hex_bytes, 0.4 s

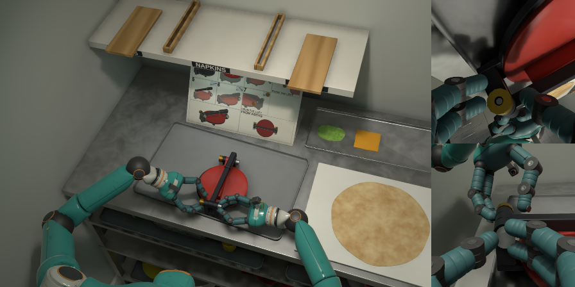R -74 1303 775, -95 10 30, 30 0 95, 6, tips 0 -13 144, 12 10 146, -12 11 146. L -149 1302 806, 72 68 -9, 52 -46 72, 30, tips 0 24 145, 12 -22 147, -12 -23 146. Base. Camera 1374, -6 78 62, 100 7 0

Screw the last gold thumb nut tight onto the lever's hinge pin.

800800800800800800FFF8008008008008008008008008007B383B66A8067FD7B7C30800800800800800800800800800800800800
